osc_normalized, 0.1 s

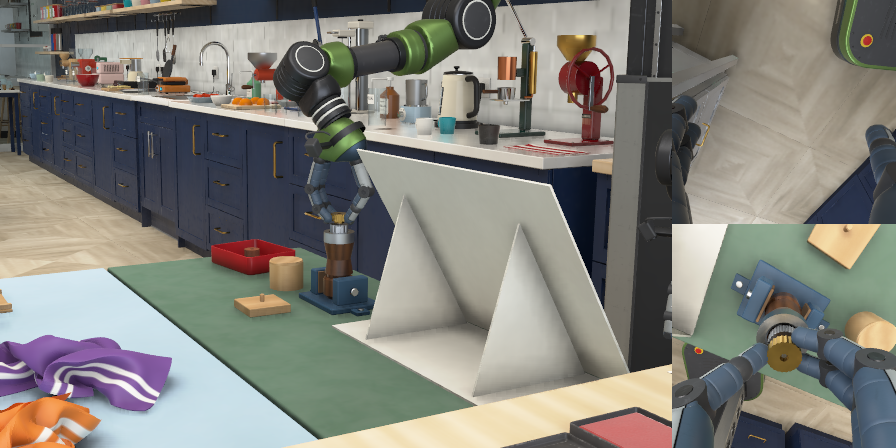R 590 -313 949, -1 -1 -100, 17 -98 1, 17, tips 0 -19 145, 12 14 146, -12 15 145. L 477 221 849, 0 0 -100, -100 0 0, 126, tips 0 75 145, 12 -74 147, -12 -74 147. Base. Camera 1748 591 1204, -77 -61 -18, -62 79 0

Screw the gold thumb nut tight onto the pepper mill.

[0.000, 0.000, 0.000, 0.002, -0.003, -0.325, 0.96, 0.000, 0.000, 0.000, 0.000, 0.000, 0.000, 0.000, 0.000, 0.000, 0.000, 0.000, 0.000, 0.000, 0.000, 0.000, -1.00, 0.000, 0.000, 0.000, 0.000, 0.000, 0.000, 0.000, 0.000, 0.000, 0.000, 0.000, 0.000]
